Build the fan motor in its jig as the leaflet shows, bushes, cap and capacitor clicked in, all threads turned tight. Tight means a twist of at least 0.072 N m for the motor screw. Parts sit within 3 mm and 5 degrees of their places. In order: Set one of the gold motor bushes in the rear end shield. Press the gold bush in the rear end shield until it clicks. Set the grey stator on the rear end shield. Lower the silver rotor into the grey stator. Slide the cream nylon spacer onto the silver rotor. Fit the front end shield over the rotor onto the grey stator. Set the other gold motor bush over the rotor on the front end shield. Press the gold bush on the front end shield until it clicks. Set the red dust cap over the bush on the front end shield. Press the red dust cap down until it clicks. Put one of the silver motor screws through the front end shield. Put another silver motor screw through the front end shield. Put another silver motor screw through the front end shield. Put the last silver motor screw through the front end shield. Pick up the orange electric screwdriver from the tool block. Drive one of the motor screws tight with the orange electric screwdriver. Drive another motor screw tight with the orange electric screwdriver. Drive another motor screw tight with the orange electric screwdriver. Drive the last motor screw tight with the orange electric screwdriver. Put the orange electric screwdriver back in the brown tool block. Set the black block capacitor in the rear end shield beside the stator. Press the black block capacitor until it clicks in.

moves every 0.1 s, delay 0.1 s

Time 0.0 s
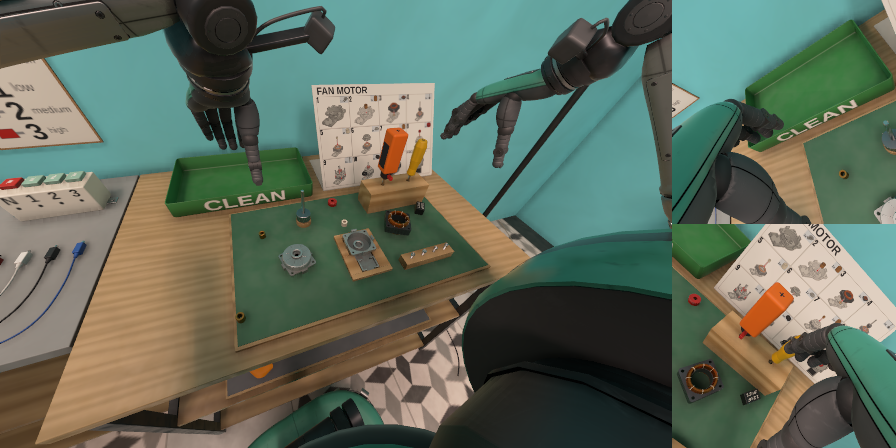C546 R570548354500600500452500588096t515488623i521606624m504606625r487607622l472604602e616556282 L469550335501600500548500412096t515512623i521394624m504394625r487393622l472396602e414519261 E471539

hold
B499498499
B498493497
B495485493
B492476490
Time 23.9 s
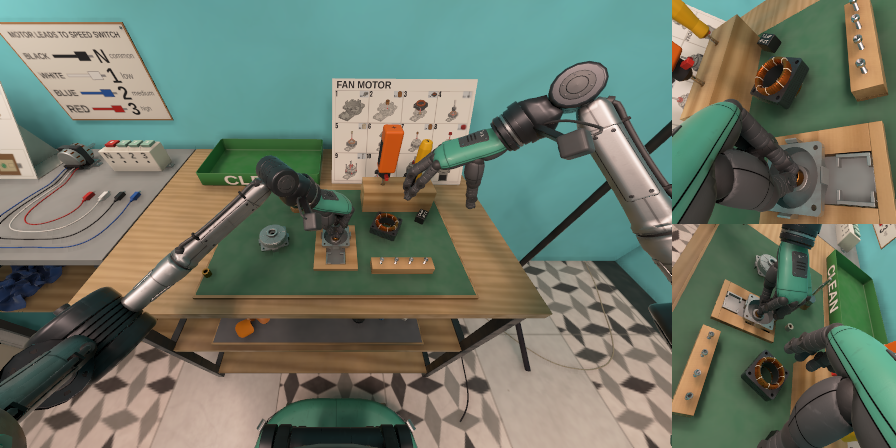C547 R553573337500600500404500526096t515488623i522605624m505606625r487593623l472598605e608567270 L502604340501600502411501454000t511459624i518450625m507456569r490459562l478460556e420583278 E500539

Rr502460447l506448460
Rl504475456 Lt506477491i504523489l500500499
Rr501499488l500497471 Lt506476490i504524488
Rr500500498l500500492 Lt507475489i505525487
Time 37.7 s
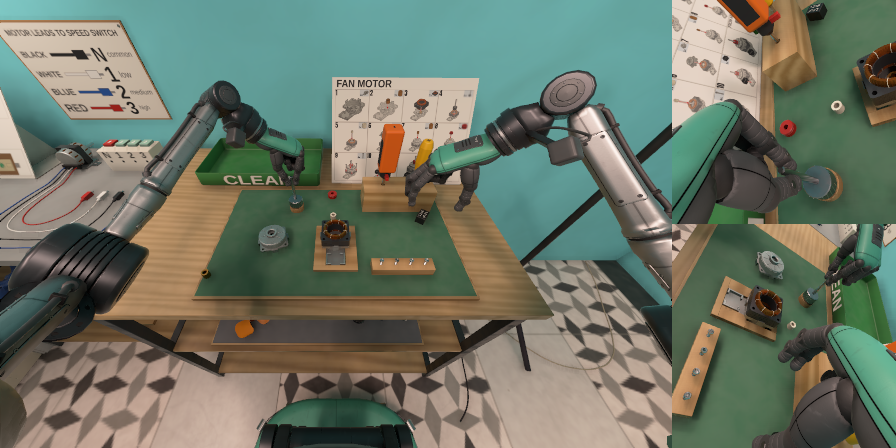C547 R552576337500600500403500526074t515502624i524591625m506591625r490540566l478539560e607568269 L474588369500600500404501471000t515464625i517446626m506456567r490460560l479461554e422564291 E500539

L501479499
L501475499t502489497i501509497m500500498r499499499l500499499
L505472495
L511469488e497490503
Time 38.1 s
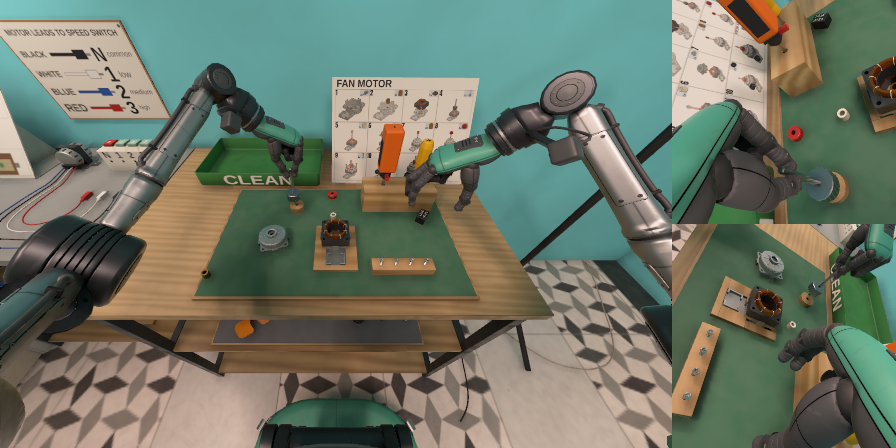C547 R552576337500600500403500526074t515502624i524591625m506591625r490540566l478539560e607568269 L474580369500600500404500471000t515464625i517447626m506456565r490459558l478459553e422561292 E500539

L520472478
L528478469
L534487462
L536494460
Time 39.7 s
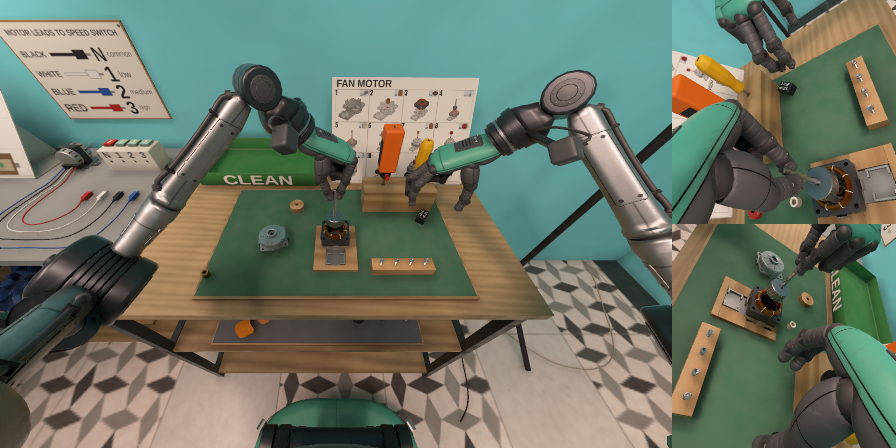C547 R552576337500600500403500526074t515502624i524591625m506591625r490540566l478539560e607568269 L501574339500600500404500471000t516464625i517446626m506456564r490458557l478459552e423568289 E500539

L501509501
L500509500
L500508499
L500508500
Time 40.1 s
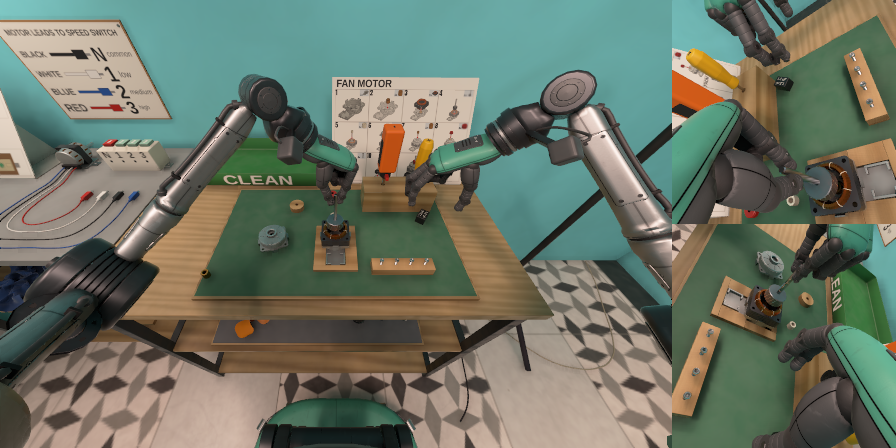C547 R552576337500600500403500526074t515502624i524591625m506591625r490540566l478539560e607568269 L501577340498600501404499471000t516464625i517446626m506456564r490458557l478459552e423569288 E500539

L500510500
L500512500
L500513499
L500512499
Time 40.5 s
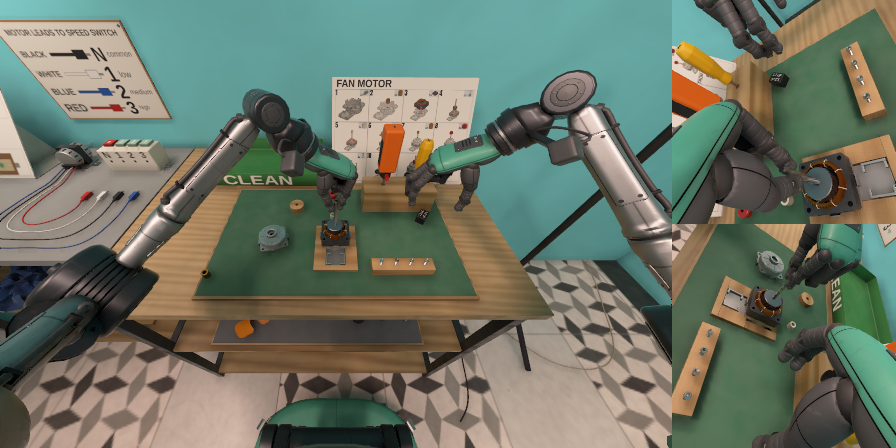C547 R552576337500600500403500526074t515502624i524591625m506591625r490540566l478539560e607568269 L501582340498600501404499471000t516464625i517446626m506456564r490458557l478459552e422571287 E500539

L500509500
L500508500t501491497i501506498
Lt500497499i500502499
Lt500501500i500499500
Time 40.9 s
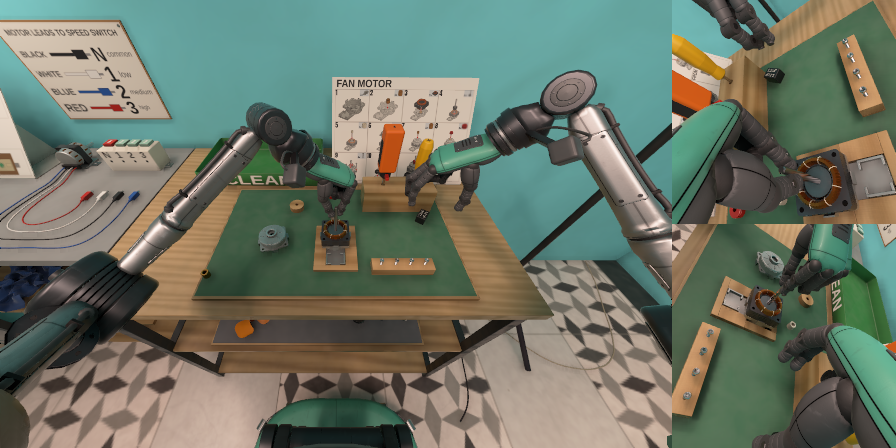C547 R552576337500600500403500526074t515502624i524591625m506591625r490540566l478539560e607568269 L501586340498600501404499471000t516464625i517446626m506456564r490458557l478459552e422573285 E500539

Lt500501500
Li500496501
Lt500501500i499495501
Lt500504499i499490500m500500502r500501501l500500501
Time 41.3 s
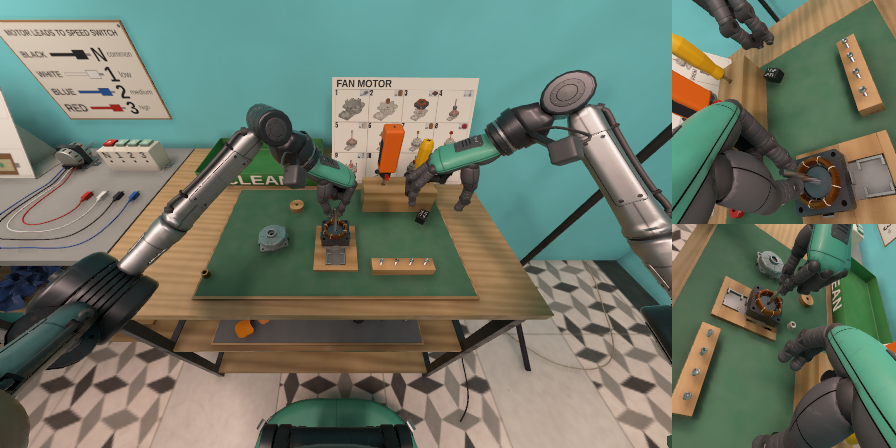C547 R552576337500600500403500526074t515502624i524591625m506591625r490540566l478539560e607568269 L501586340498600501404499471001t516467626i517446626m506456564r490458557l478459552e422573285 E500539

Lt500506499i498487499m500501505r500500502l500500503
Lt500503499i499493498m500501507r500501506l500500503
Lt499499500i499498499m500502504r500501505l501502505
Lm500501503r500500504l501502503
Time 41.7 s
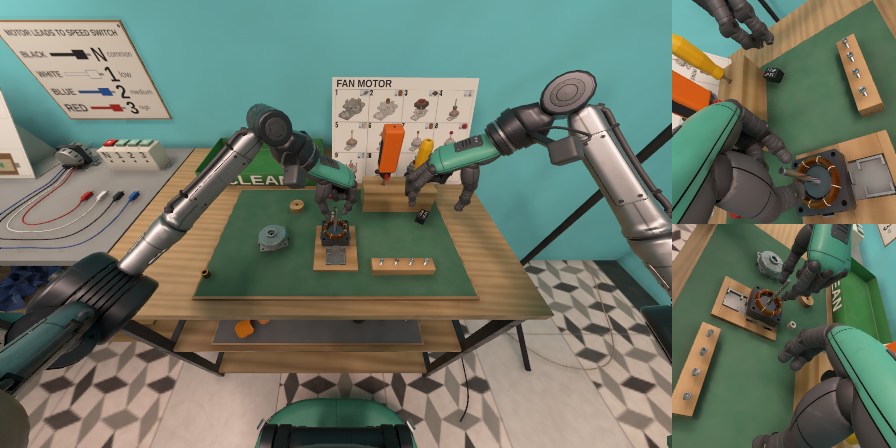C547 R552576337500600500403500526074t515502624i524591625m506591625r490540566l478539560e607568269 L501586340498600501404499471010t516471624i516436625m506457570r490459561l478459555e422573285 E500539

Li500502500m500500502r500500502l501501503
Lr500500502
Lm500499502
Lr500500502l500500501
Lm500499502
R494502502t500505500i500494500m500494500 L500496500
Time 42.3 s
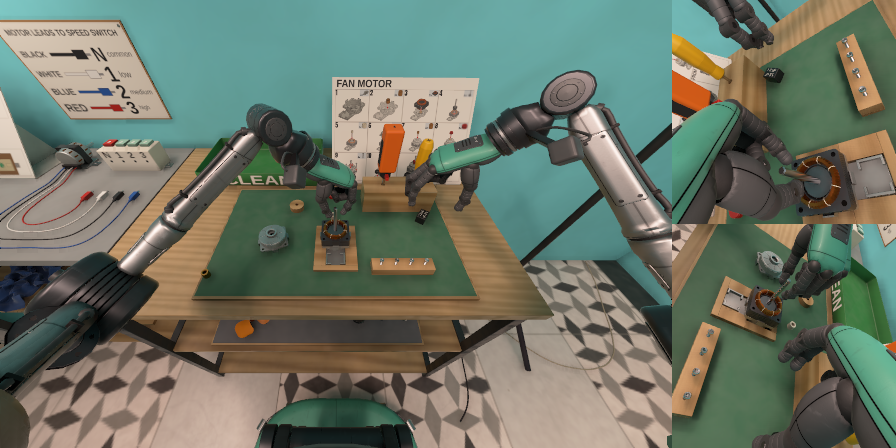C547 R552576337500600500403500526074t515502624i524591625m506591625r490540566l478539560e607568269 L501586340498600501404499471007t515469625i516437625m507457573r490459566l479461559e422573285 E500539

R485506506t500511500i500488500m500489500 L500487500
R473511512t500512500i500488500m500488500 L500480500
R463514516501499500500t500511500i500488500m500488500 L499478499
R457516519t500510500i500488500m500488500 L494480499
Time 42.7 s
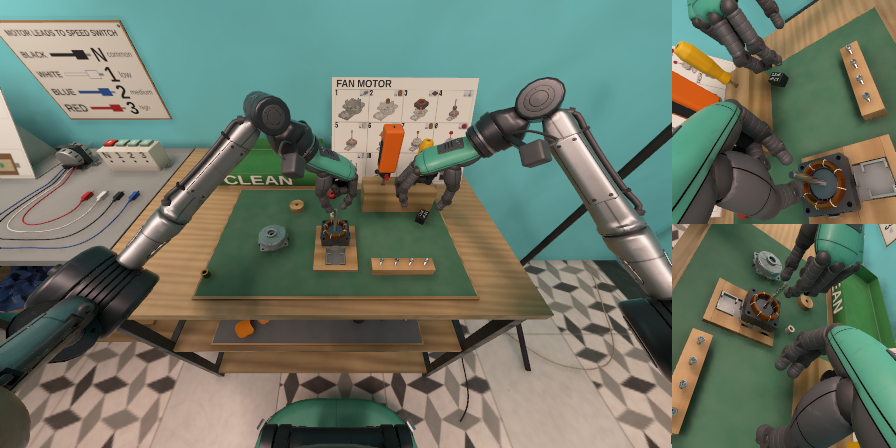C547 R546579339500600499403500526055t515511625i524581625m506581625r490540566l478539560e604569272 L501582340498600501404499471007t515469625i516438625m507456574r490459566l478461560e422572287 E500539

R455517520501499500500t500509500i500495500m500495500 L484484499
R455518520500499500500t500504500i500495500m500495500 L470489499
R455519519t501508498i499495499m500494498r500500499l501500499 L458494498499501500500
R455521519501499501500t500501500i500498500m500498500r500501500l501500500 L451497497
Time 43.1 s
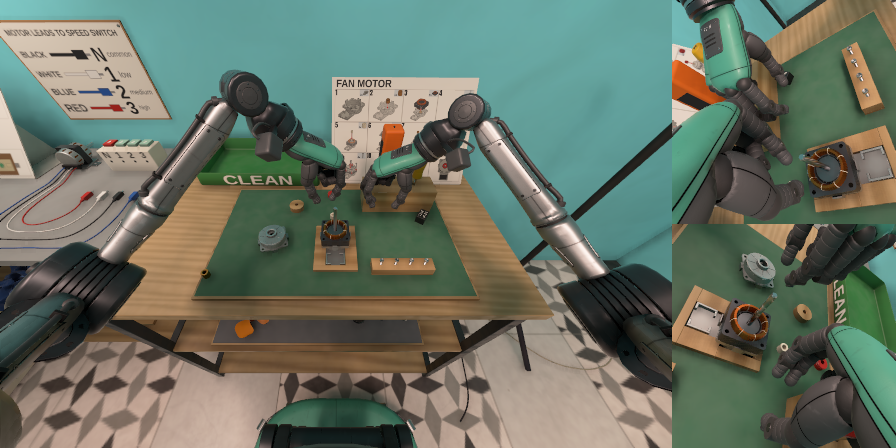C547 R527587348501600499403501524033t515522625i524570625m506570625r490540566l478539560e592571280 L493575339498600501404499471007t515469625i516438625m507456574r490459566l478461560e419569287 E500539

R455523519501499501500t500506499i500497499m500497499 L448499496499502500500
R458523519t501518495i499491498m500492497r500501498l500500498 L447500496
R462523517501499500500t500502500i500499500m500499500r500499500l500499500 L447501497499502499500
R469520514t499494502i500504502m500504502r500499501l500500501 L449502497
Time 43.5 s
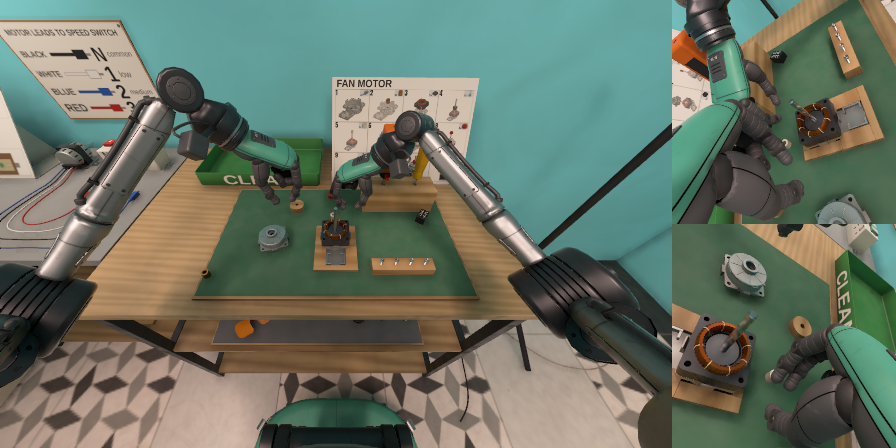C547 R509596356500600499403500523013t516535622i523563624m506563623r490541565l479539558e579572287 L472575338499600501404499473007t515469625i516438625m507456574r490459566l478461560e407569279 E500539

R477516510i501506502l500500501 L453502498
R486511507t500495501 L460502498
R494505503 L470501498500501500500
L481501498
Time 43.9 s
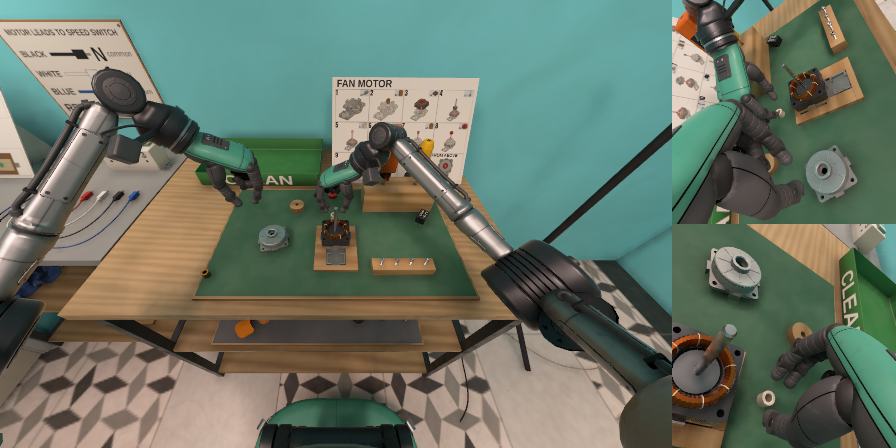C547 R501602360500600500403500522028t515525625i524568626m506569626r490540566l479539560e570572290 L454576337500600500403500474007t515469625i516438625m507456574r490459566l478461560e397568271 E500539

L492500499
hold
hold
hold
L500500500
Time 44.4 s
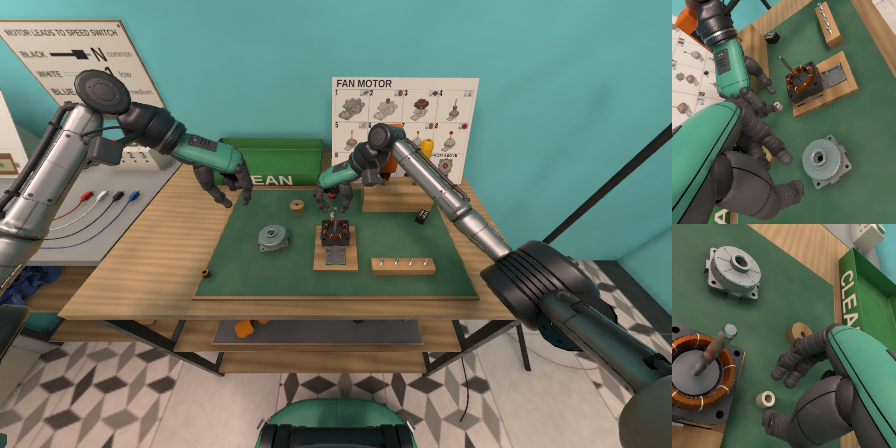C547 R501602360500600500403500522029t515525624i524568626m506569626r490540566l479539560e569572289 L451576337500600500403500475007t515469625i516438625m507456574r490459566l478461560e395568269 E500539

R500503500
R500509500500499500500
R500513500
R500514500
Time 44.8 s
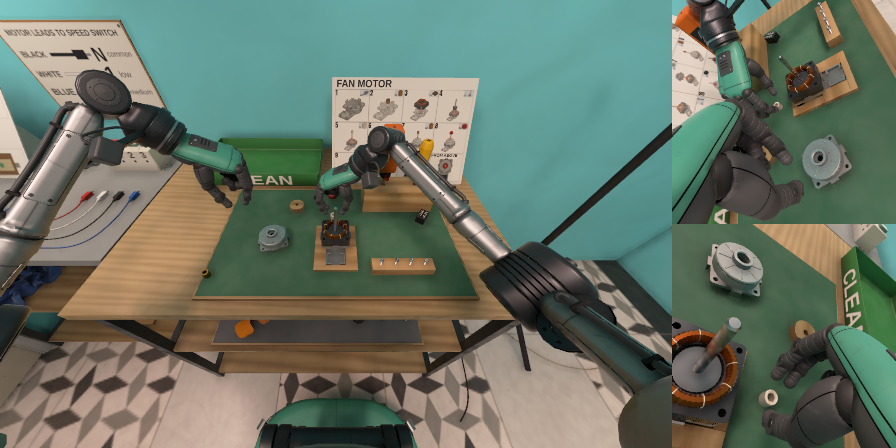C547 R501605360500600500402500522029t515525624i524568626m506569626r490540566l479539560e569573289 L451576337500600500403500475007t515469625i516438625m507456574r490459566l478461560e395568269 E500539

R500510500
R500505500
hold
hold
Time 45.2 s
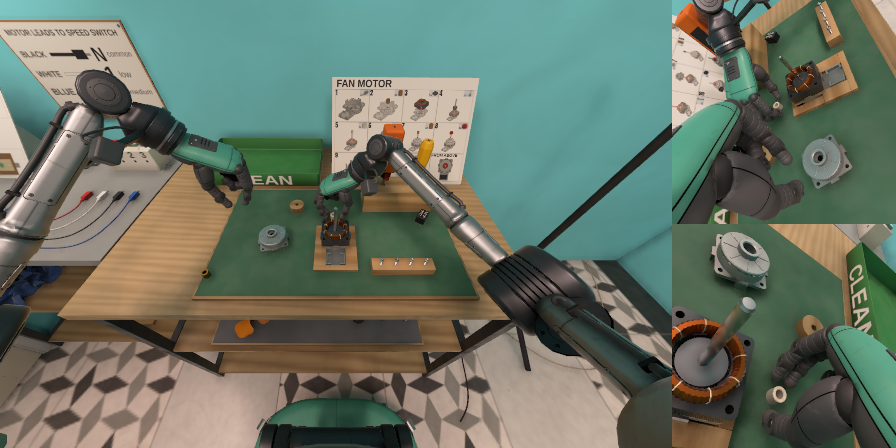C547 R501608360500600500402500522029t515525624i524568626m506569626r490540566l479539560e569574289 L451576337500600500403500475007t515469625i516438625m507456574r490459566l478461560e395568269 E500539

Rt500506500i500493500m500494500
hold
Rt500506500i500493500m500494500
Rt500505500i500493500m500494500
Rt500504500i500493500m500494500
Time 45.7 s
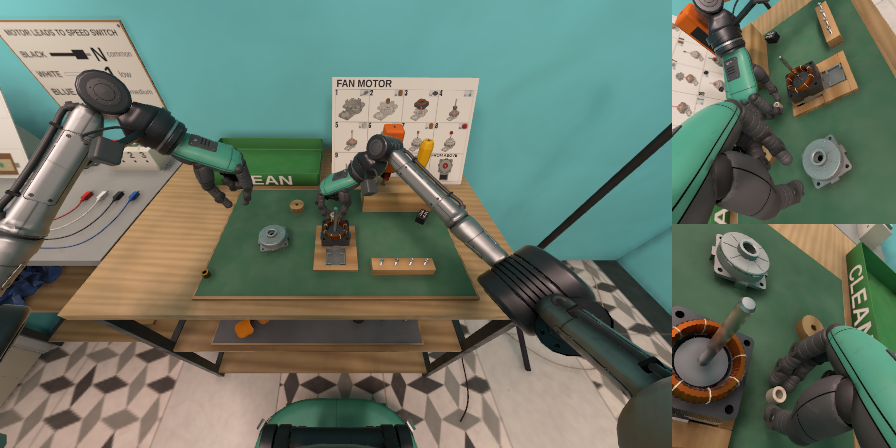C547 R501608360500600500402500522017t515531624i524562626m506563626r490540566l479539560e569574289 L451576337500600500403500475007t515469625i516438625m507456574r490459566l478461560e395568269 E500539

Rt500504500i500492499m500494499
Rt500500499m500494499
Rt500504499i499497499m500498499
Rt501508498i499497499m500499499r500501498l500500498
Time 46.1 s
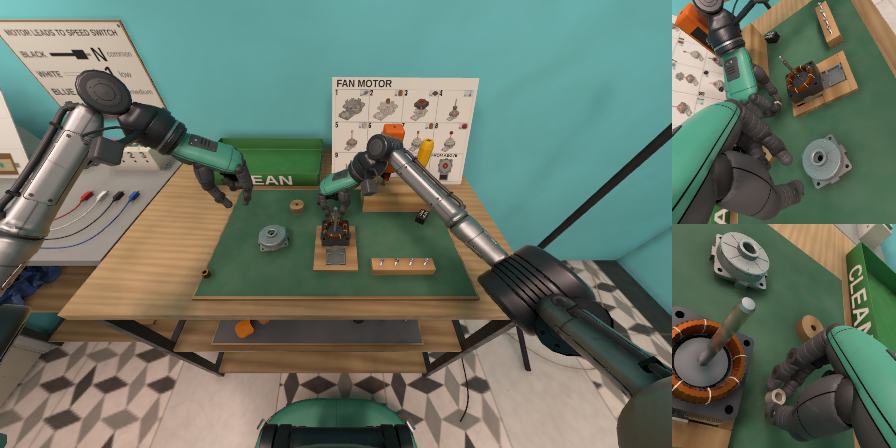C547 R501608360500600500402500522008t515532625i525555626m506557626r490540566l479539560e569574289 L451576337500600500403500475007t515469625i516438625m507456574r490459566l478461560e395568269 E500539

Rt501509498r500500497
Rm500498499r500500497l501500497
Ri499496499m500497499r500500497
Rr500500497l501501498
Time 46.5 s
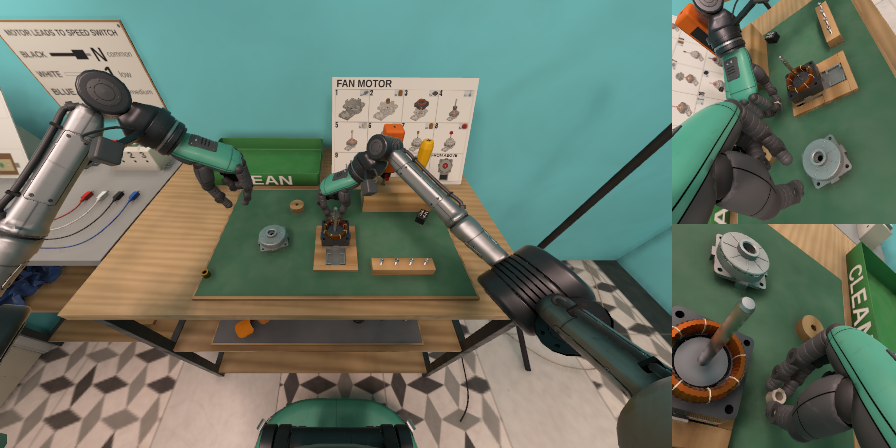C547 R501608360500600500402500522007t515534624i525555626m506557625r490540563l479539557e569574289 L451576337500600500403500475007t515469625i516438625m507456574r490459566l478461560e395568269 E500539

hold
Rr500501498l500501498
R500499499
R500491499
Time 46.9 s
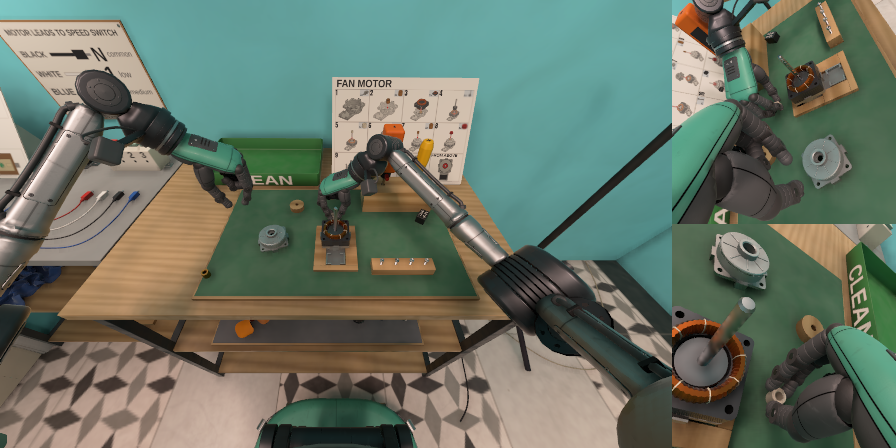C547 R501608360500600500402500522007t515534624i525555626m507557626r490541560l479540555e569574289 L451576337500600500403500475007t515469625i516438625m507456574r490459566l478461560e395568269 E500539

R500482499
R500472499
R500466497t502506498i498495498r500501499l500500499
R501457492
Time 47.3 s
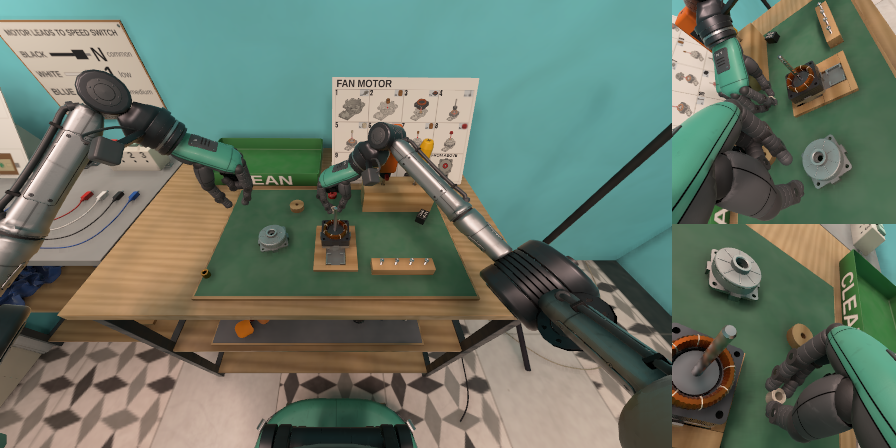C547 R501600359500600500402500522007t515534624i525555626m507557626r490541560l479540554e569572290 L451576337500600500403500475007t515469625i516438625m507456574r490459566l478461560e395568269 E500539

R501452486e509486506
R501452477
R502458470
R502468464
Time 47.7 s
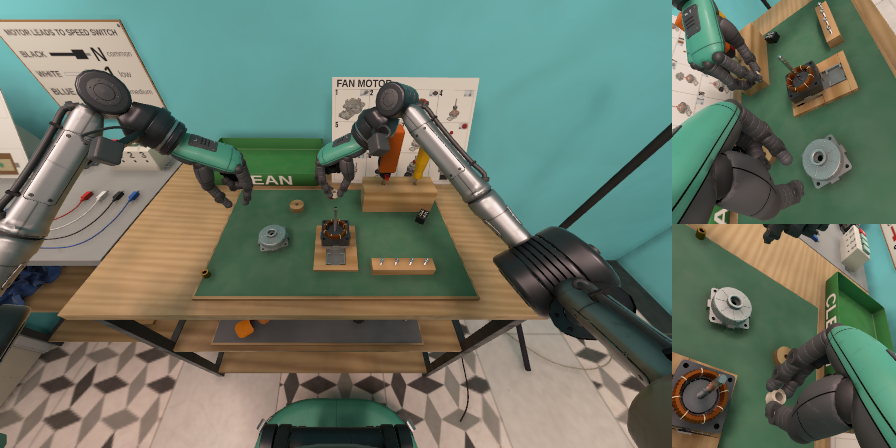C547 R501582353500600501402500522008t515533624i524555626m507557625r490542559l479540553e573567292 L451576337500600500403500475007t515469625i516438625m507456574r490459566l478461560e395568269 E500539

R502480462
R502496471
R501508484
R500510494
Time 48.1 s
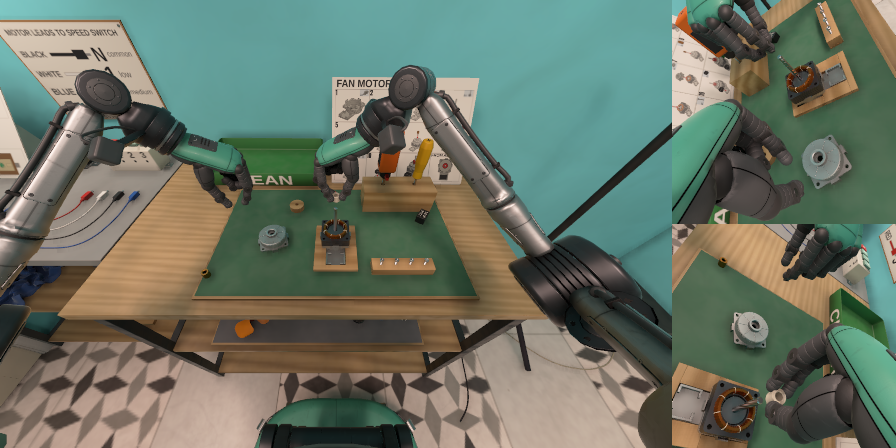C547 R502575340500600501402500522008t515533624i524555626m507557625r490542559l479540553e578569289 L451576337500600500403500475007t515469625i516438625m507456574r490459566l478461560e395568269 E500539

hold
R500501500
hold
hold
R500504501499500502500
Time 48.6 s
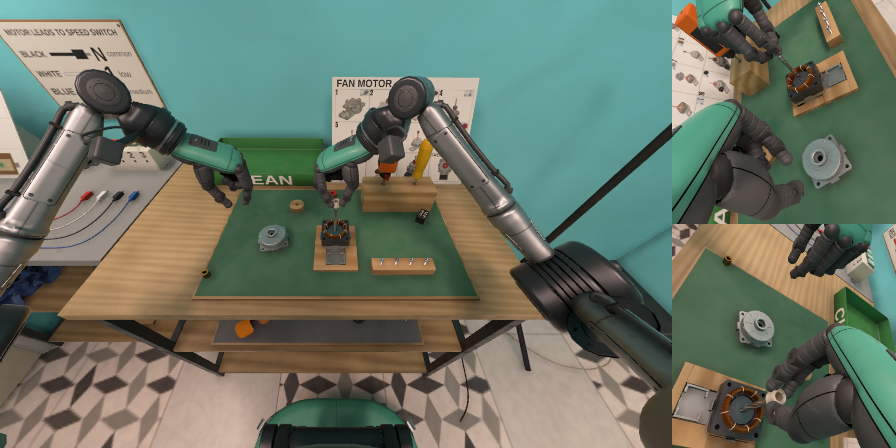C547 R502577339500600500402500522008t515533624i524555626m507557625r490542559l479540553e579570288 L451576337500600500403500475007t515469625i516438625m507456574r490459566l478461560e395568269 E500539

R500508502498500503500
R500513501498500503500
R500516500
R500522500
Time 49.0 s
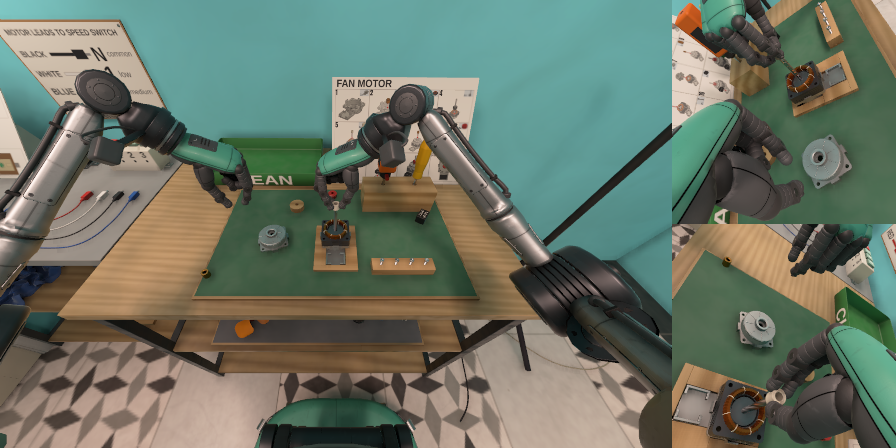C547 R501580340497600498402497522008t515533624i524555626m507557625r490542559l479540553e579572287 L451576337500600500403500475007t515469625i516438625m507456574r490459566l478461560e395568269 E500539

R500526500
R500528500
R500527500
R500522500
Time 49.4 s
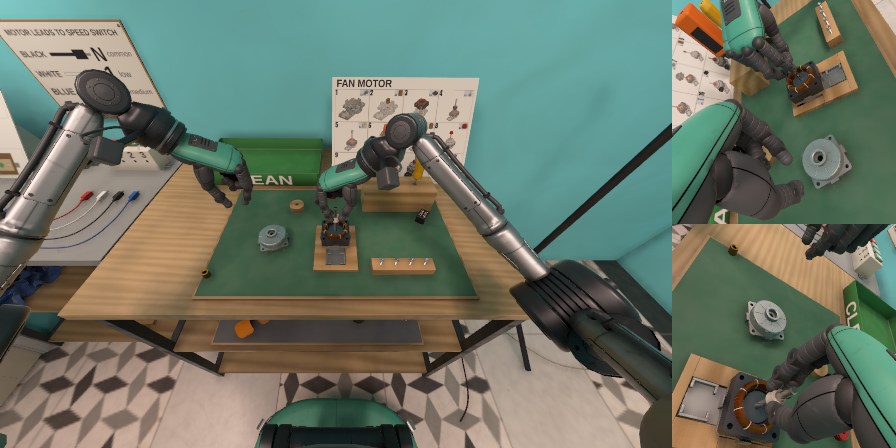C547 R501590340497600498402497522008t515533624i524555626m507557625r490542559l479540553e580576283 L451576337500600500403500475007t515469625i516438625m507456574r490459566l478461560e395568269 E500539

R500515500t501505499i500497499m500498499
R500507500t500502500i500499500m500499500
Rt500499500i500501500m500501500
Rt500499500i499501500m500502500
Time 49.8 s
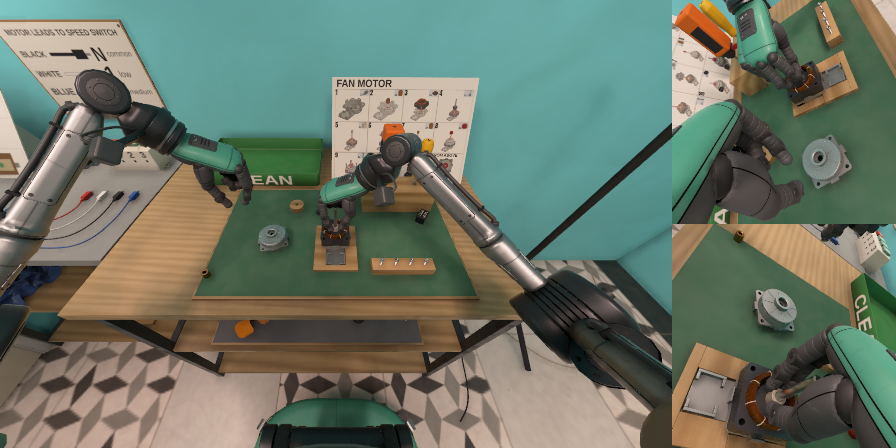C547 R501597340497600498402497522008t515533624i524555626m507557626r490542559l479540553e580579281 L451576337500600500403500475007t515469625i516438625m507456574r490459566l478461560e395568269 E500539

Rt500498500i499502500m500502500
Rt500497500i500502500m500503500
Rt500494500i500507499m500507500r500500501l500500501
Rt500493500i500509499m500508500r500498503l500500503
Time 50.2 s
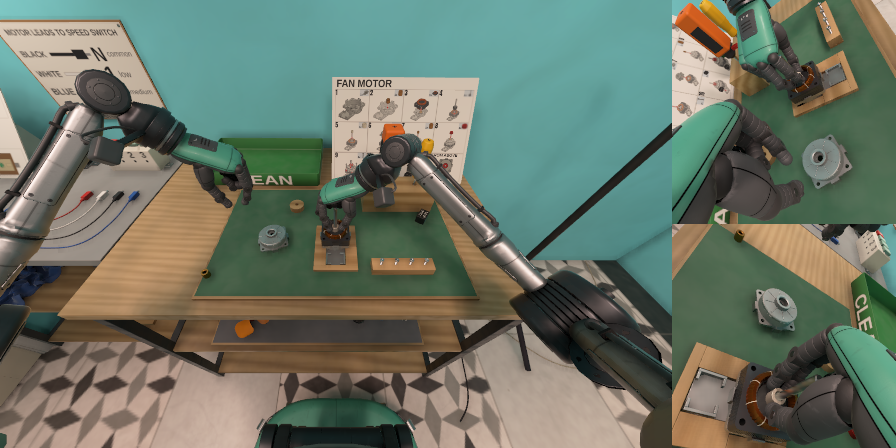C547 R501597340497600498402497522011t515532624i524558626m507558625r490542559l479540553e580579281 L451576337500600500403500475007t515469625i516438625m507456574r490459566l478461560e395568269 E500539

Rt500492500i500506499m500508500r500498503
Ri500505500m500508501r500498503l500500503
Rt500492501m500506502r500500502
Rt500499501i500502501m500503502r500501504l501499503
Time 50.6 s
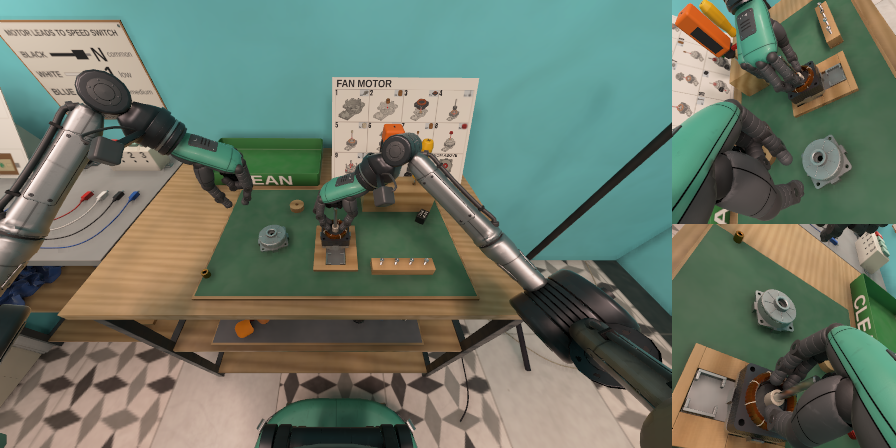C547 R501597340497600498402497522019t515529623i523563624m506564624r490540562l478540556e580579282 L451576337500600500403500475007t515469625i516438625m507456574r490459566l478461560e395568269 E500539

Rt500504500i500500501m500500501r500501501l501499501
Rr500501498l500500498
Rt500504499m500499500
Rt500503500i500499500r500500497
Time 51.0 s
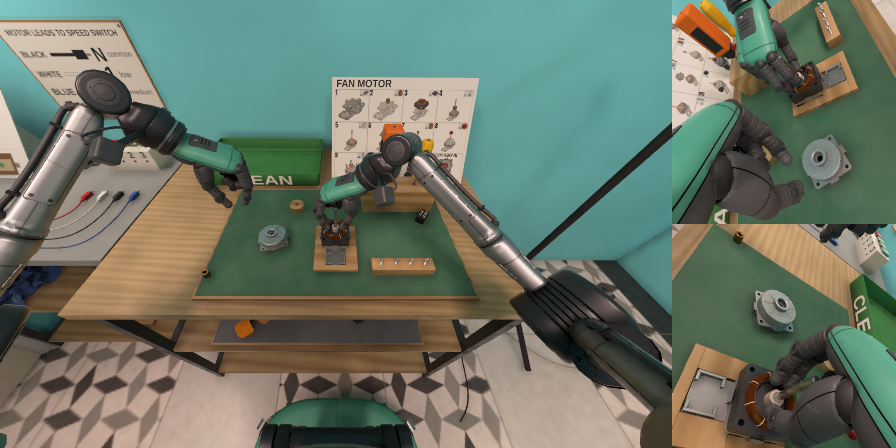C547 R501597340496600498402497522017t515531623i523562625m506564624r491540564l479540558e580579282 L451576337500600500403500475007t515469625i516438625m507456574r490459566l478461560e395568269 E500539

Rt500497501i501502500m500501501r499500502l500500502
Ri501503500m500502502l500500502 Lt500503500i500495501m499500503
Rt500496501r500501503 Lt500515502i501481503m499499518
Rt500498501i501503501m500503502r500500502l500500501 Lt500530501i503469502m498480540
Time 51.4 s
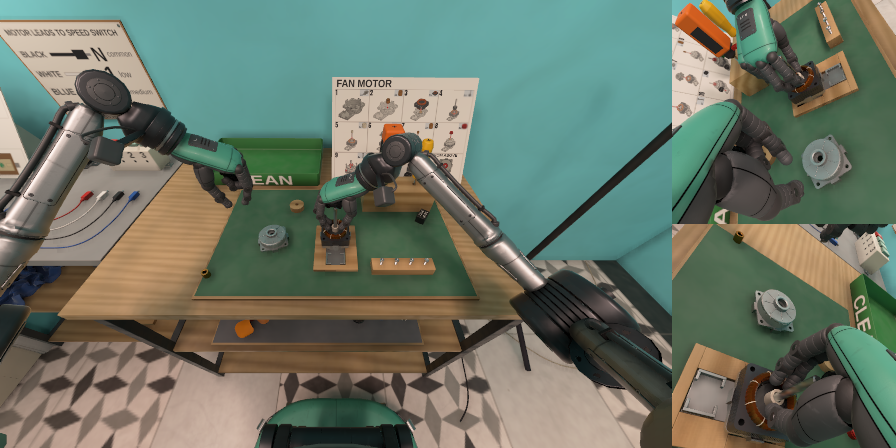C547 R501597340496600498402497522017t515531624i524563625m506563624r490541564l478540558e580579282 L451576337500600500403500475008t515470625i516436626m506457575r490459566l478461560e395568269 E500539

Rm500503502 Lt500536498i507465498m498447545
Ri500503501 Lt500528496i506476496m501446529
Rm500504502l501499501 Li505488497m502459509
Lm502482500
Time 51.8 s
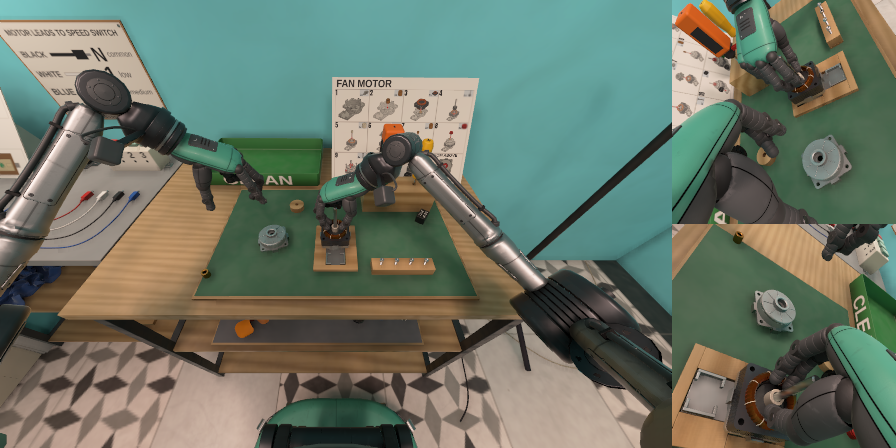C547 R501596340496600499402497522018t515530625i524563625m506563625r490541566l478540559e580579282 L451576337500600500403500475086t515506624i521399626m504412625r490459566l478461560e395568269 E500539

Ri500503501
Rt500497500
R500498500i501504501m500504502 L503504501500498500500t500490502i500506501m500506500
R500490500 L508512502500495500500i500511501m500512500
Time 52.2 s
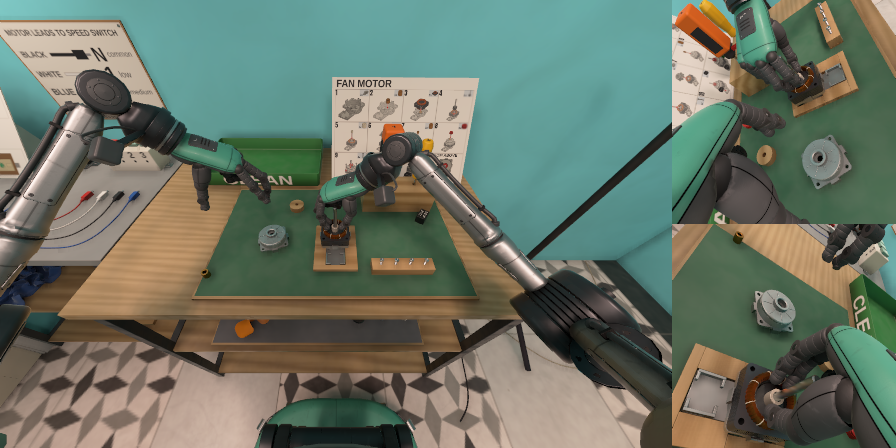C547 R501596340496600499402497522018t515531624i523564625m506563625r490540566l479539559e580579282 L451576337500600500403500475096t515512623i524395624m506394625r490459566l478461560e395568269 E500539

R499482500t499497500m500504501 L514522503500492500500i500510500m500511500
R500477499t499500500i500499500m500500499 L518529504500490500500t500495500m500505500
R500476499t500501500i499497499m500498498 L519533504500488500500m500502500
R500477499 L517533504500488500500t500498500i500501500m500502500
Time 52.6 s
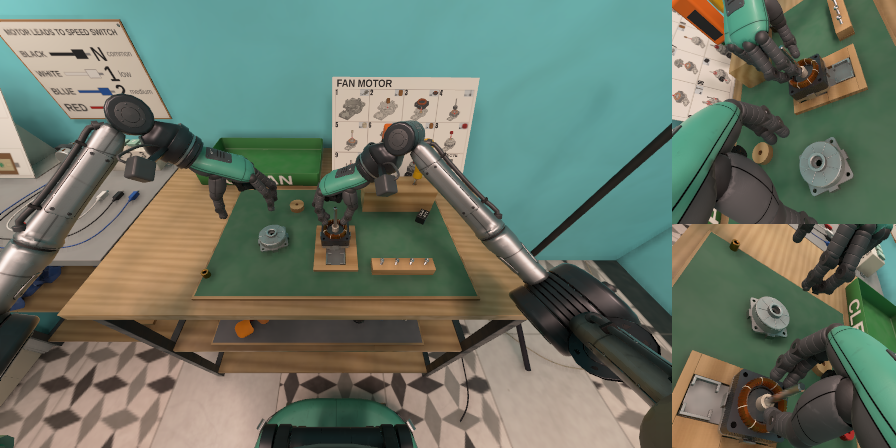C547 R501592340497600498402497522025t515528624i524567626m506567627r490540566l479539559e580576283 L455582338500600500406500467081t515502625i524407626m506406625r490459566l478461560e396571267 E500539

R500477500m500498499 L513529503500490500500t500488501i500506501m500507500r500500498l501500498
R500478500t500501500m500499500 L509523502500492500500t500500499i500499500m501500500r500501500l501500500
R504479500 L505514501501495500500t500502500i500498500m500498500
R511481499 L503506500r500500501l500500501
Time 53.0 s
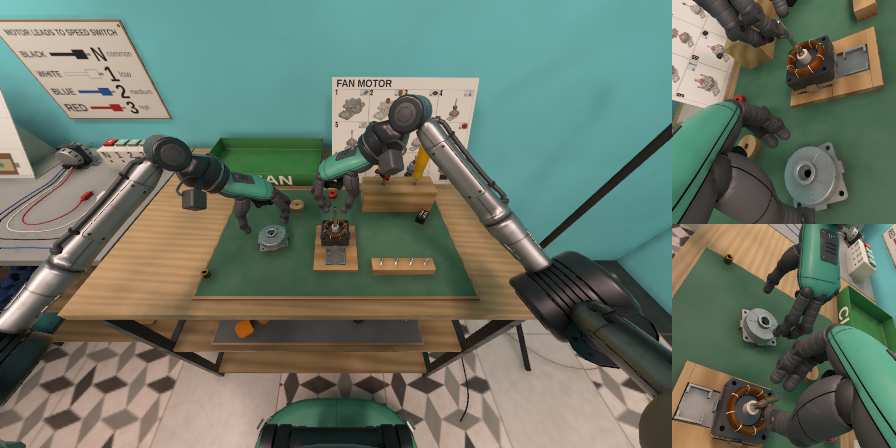C547 R501581340497600498402497522021t515529624i523564625m506565625r490540566l479539559e579573286 L461596339499600499412499452069t515494625i524410626m506410625r490460565l479461559e398576264 E500539

R524485498500501499500 Lt500502500
R538491498
R548497497500501499500
R553499497501501499500
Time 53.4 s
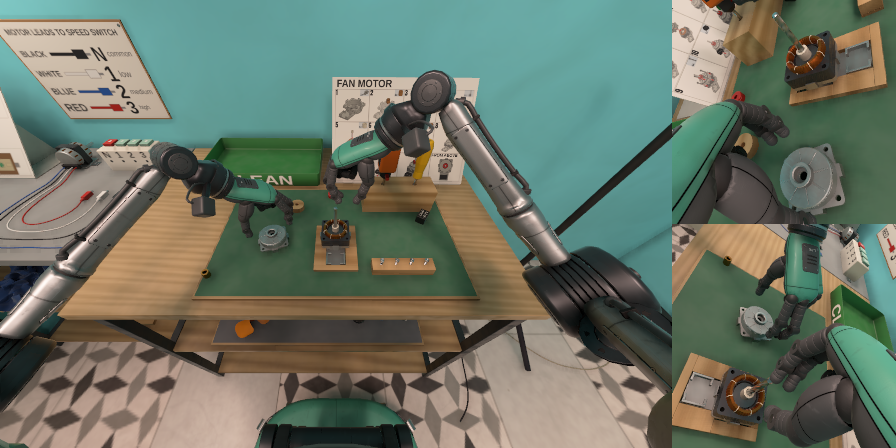C547 R510575339497600498403498523020t515529624i523564625m506564625r490540566l479539559e584571286 L462598340499600500413500450077t515499625i524407626m506407625r490460566l479461560e398577264 E500539

R555500496501501499500
R555501496500502499500
R553502497
R549503497500501498500
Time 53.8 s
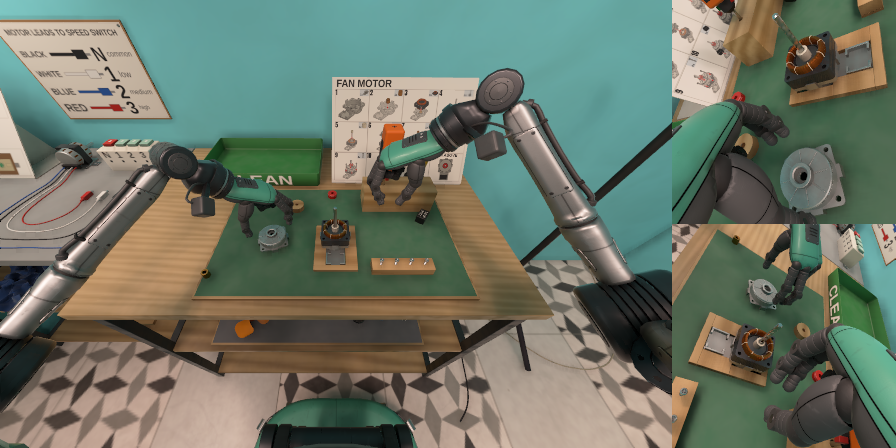C547 R532575338498600500403498524020t515529624i523564625m506564625r490540566l479539559e597571277 L462597340500600500413500450077t515499625i524407626m506407625r490460566l479461560e398577264 E500539

R542502498500501498500
R532501498
R520501499
R509501499
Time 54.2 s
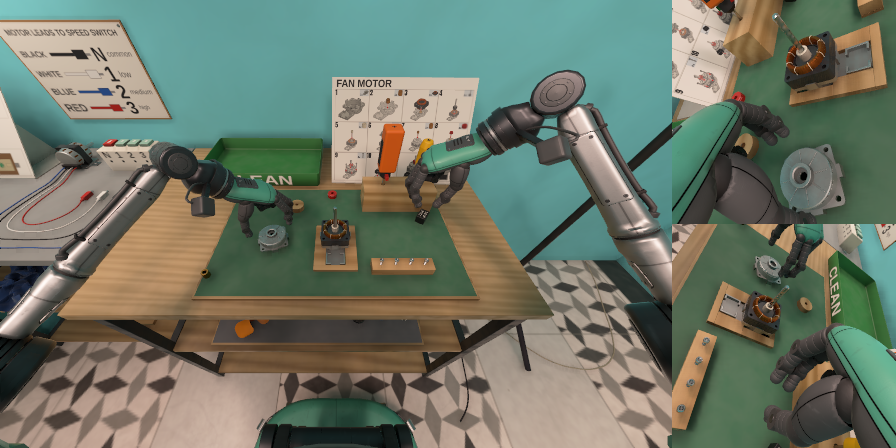C547 R548576337500600500403500526020t515529624i523564625m506564625r490540566l479539559e606569270 L462597340499600500413500450077t515499625i524407626m506407625r490460566l479461560e398577264 E500539

hold
hold
L500508500
L500516500499499499500
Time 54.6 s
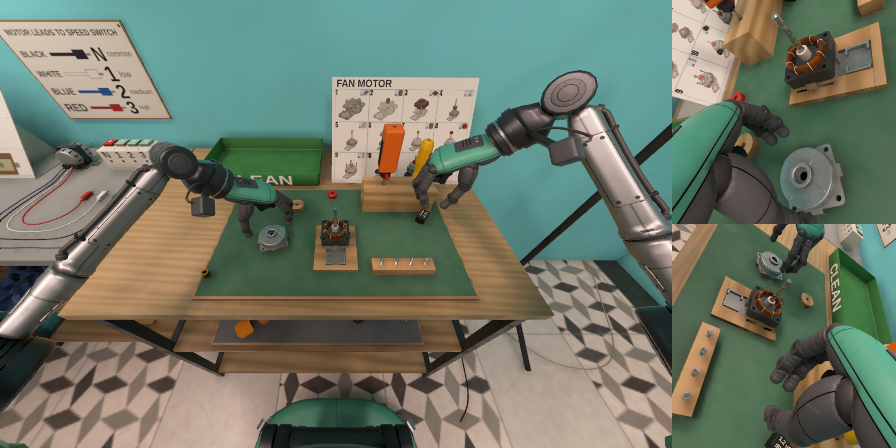C547 R552576337500600500403500526020t515529624i523564625m506564625r490540566l479539559e607569269 L462597340499600500413500450077t515499625i524407626m506407625r490460566l479461560e398577264 E500539

L500520499
L499518500
L499511500
hold
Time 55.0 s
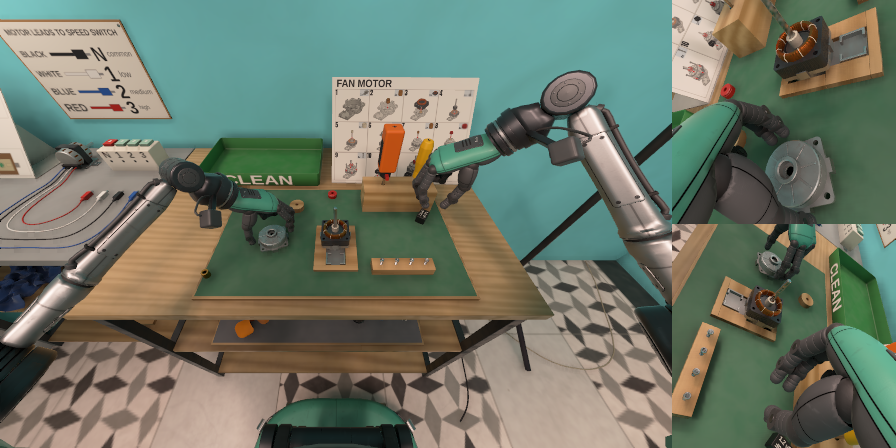C547 R552576337500600500403500526020t515529624i523564625m506564625r490540566l479539559e607569269 L462605340500600499414500450077t515499625i524407626m506407625r490460566l479461560e398579262 E500539

hold
Lt500498500i500502500m500503500
Lt500496500i500504500m500505500
Lt500496500i500504500m500505500
Lt500496500i500504500m500505500
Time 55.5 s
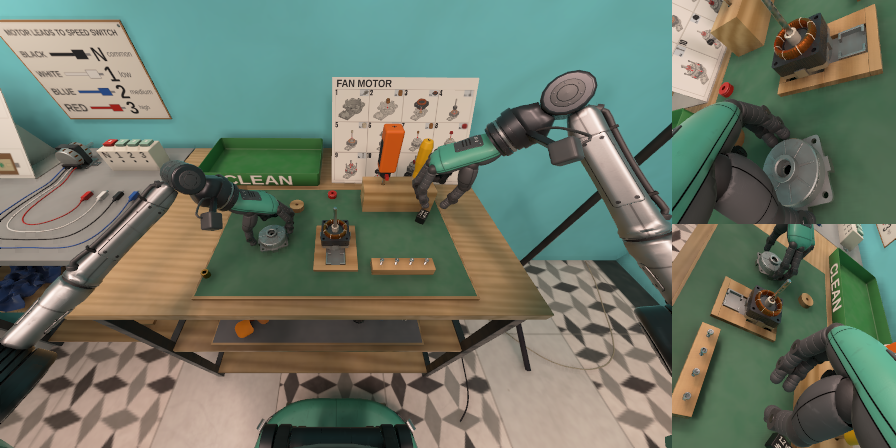C547 R552576337500600500403500526020t515529624i523564625m506564625r490540566l479539559e607569269 L462605340500600499414500450073t515497625i524409626m506410625r490460566l479461560e398579261 E500539

Lt500496500i500504500m500505500
Lt500496500i500504500m500505500
Lt500496500i500504500m500505500
Lt500496500i500504500m500505500
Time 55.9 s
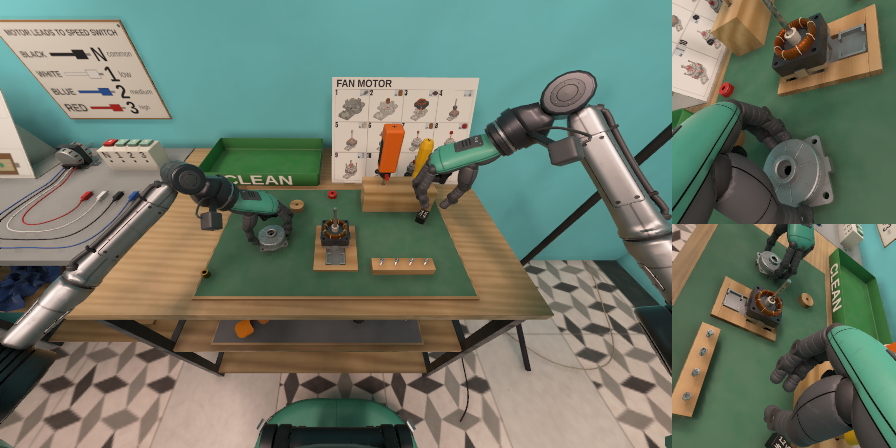C547 R552576337500600500403500526020t515529624i523564625m506564625r490540566l479539559e607569269 L462605340500600499414500450062t515492625i523415626m506416626r490460566l479461560e398579261 E500539

Lt500501500i500504500m500500499
Li500499500m500501500
Lt500493500i500502500m500504500r500500499l500500499
Lt501485499i500505500m500507499r500500497l500500497
Lt501481498i499508499m500509498l501500497
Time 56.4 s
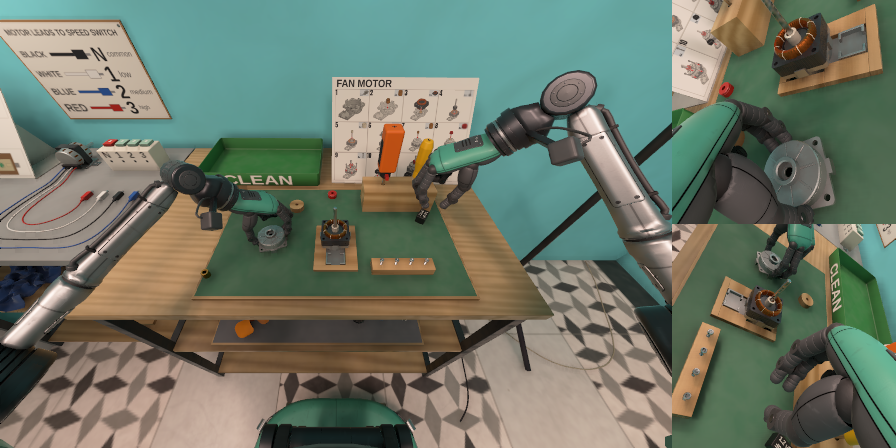C547 R552576337500600500403500526020t515529624i523564625m506564625r490540566l479539559e607569269 L462605340500600499414500450059t515491625i524417626m506418626r490460566l479461559e398579261 E500539

Li499508499r500500497
Lt501482498i499510499m500511498r500500497l501499498
Ll501500498
Lr500500497l500500498
Lt500482498m500510498l500500498
L500495500r500499497l500500498
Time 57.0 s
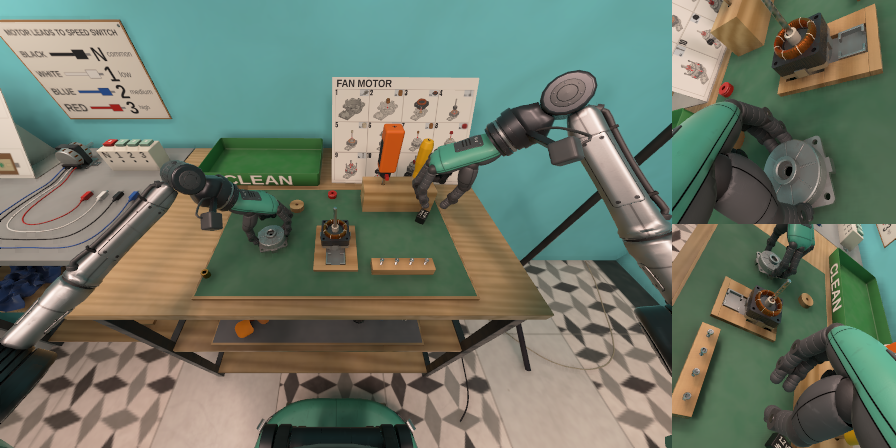C547 R552576337500600500403500526020t515529624i523564625m506564625r490540566l479539559e607569269 L462605339500600499414500450057t515490624i524418625m506419625r490460560l479460554e398579261 E500539

L501486499500501500500
L502474500500502500500r500499498l500499498
L503465500500504500500
L509458500500505500500r500499498
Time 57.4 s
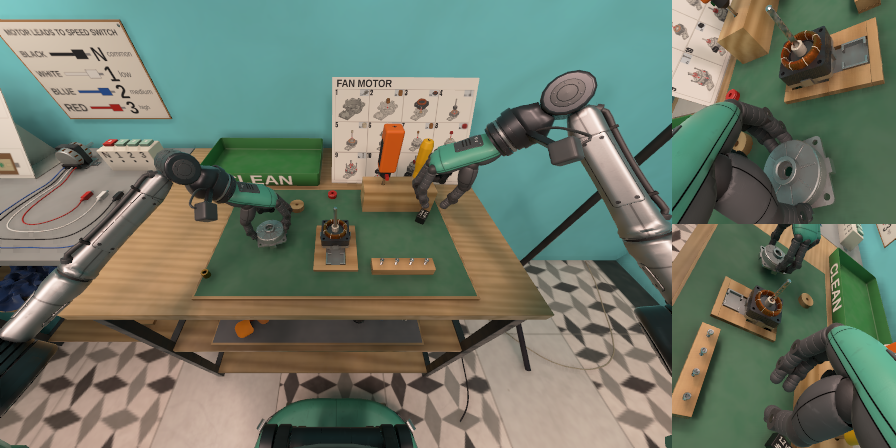C547 R552576337500600500403500526020t515529624i523564625m506564625r490540566l479539559e607569269 L462599340500600499413500451057t515490624i524418625m506419625r490459558l479460552e398577263 E500539

L517454499500507500500
L527454499500508500500r499499499l500499499
L536458500500508500500
L544466500500507501500
